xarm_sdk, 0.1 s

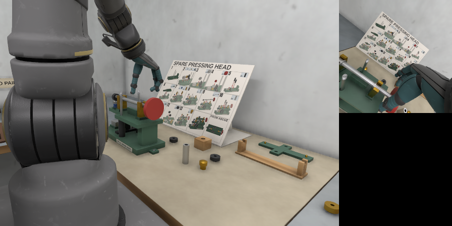R 365 262 1012, 1 15 -99, 100 -9 0, 58, tips 13 -1 106, 15 82 106, 3 56 99. Base. Camera -16 -294 1117, 63 73 -25, 76 -64 3
arm.set_servo_cartesian([364.6, 262.2, 1011.9, -180.0, -8.5, 85.0])
arm.set_gripper_position(608)
arm.move_thumb(12.8, -1.4, 105.5)
arm.move_index(15.0, 82.3, 106.1)
arm.move_middle(3.4, 55.6, 98.7)
base.move(0.0, 0.0, 0.0)

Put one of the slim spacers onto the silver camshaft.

arm.set_gripper_position(850)
arm.move_thumb(12.8, -10.7, 103.3)
arm.move_index(17.7, 88.8, 104.1)
arm.move_middle(3.4, 86.6, 104.7)
base.move(-0.1, 0.1, 0.0)
